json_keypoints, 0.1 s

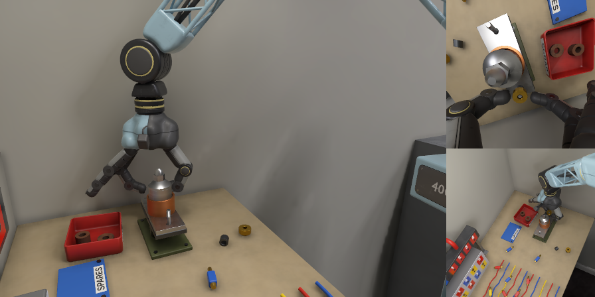R 643 -335 75, 1 1 -100, 97 -25 1, 35, tips 0 -30 158, 30 124 157, 0 28 160, -30 125 157. Camera 666 325 368, -25 -92 -29, -97 26 0
{"arm": {"points": [641.5, -335.9, 195.5, 616.0, -327.8, 75.3, 669.2, -341.6, 75.7], "thumb": [0.0, -30.4, 158.2], "index": [30.3, 124.3, 157.0], "middle": [0.0, 27.9, 160.2], "ring": [-30.3, 124.9, 156.8]}}

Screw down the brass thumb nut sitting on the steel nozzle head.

{"arm": {"points": [640.4, -333.9, 196.3, 613.7, -335.1, 76.2, 668.1, -331.8, 76.4], "thumb": [0.0, -30.2, 158.3], "index": [30.3, 124.5, 156.8], "middle": [0.0, 28.1, 160.6], "ring": [-30.3, 124.8, 157.0]}}
